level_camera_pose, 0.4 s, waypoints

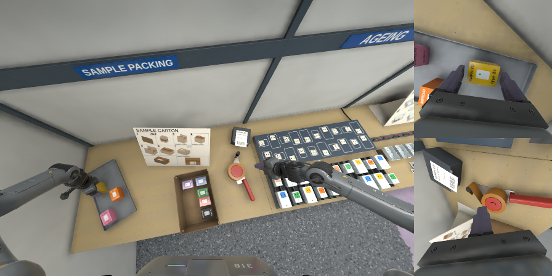R 277 750 154, -41 86 30, 34 45 -82, 0. L -657 869 44, -20 97 -16, -62 0 78, 81. Base. Head 0 67. Camera 1733, 0 92 39, 100 0 0
R569687288459586530534545418000 L336717261480597484438500578081 B500500500 E500500

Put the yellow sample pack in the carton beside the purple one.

L336720261480597484438500578058
